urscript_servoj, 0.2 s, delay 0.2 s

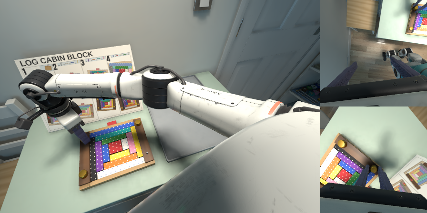R joints 75 -6 -79 52 -110 91 -51, 529 50 44, 0 0 -100, 95 30 0, 34. L joints 33 120 -10 124 126 -96 25, 260 402 307, 0 0 -100, 0 -100 0, 128. Torso joints 357. Base. Head -34 48. Camera 135 -45 524, 55 -38 -74, -56 -83 0
servoj([1.3088, -0.1046, -1.3724, 0.9070, -1.9138, 1.5838, -0.8910]) # right
rq_move(187) # right
servoj([0.5810, 2.0965, -0.1680, 2.1635, 2.1974, -1.6834, 0.4319]) # left
rq_move(0) # left
set_torso([0.357])
set_base([0.000, 0.000, 0.0000])
set_head([-0.5995, 0.8370])

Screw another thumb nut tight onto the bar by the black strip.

servoj([1.3441, -0.0973, -1.4423, 0.9112, -1.8404, 1.5478, -1.7736]) # right
set_base([0.000, 0.000, 0.0001])
set_head([-0.5979, 0.8371])
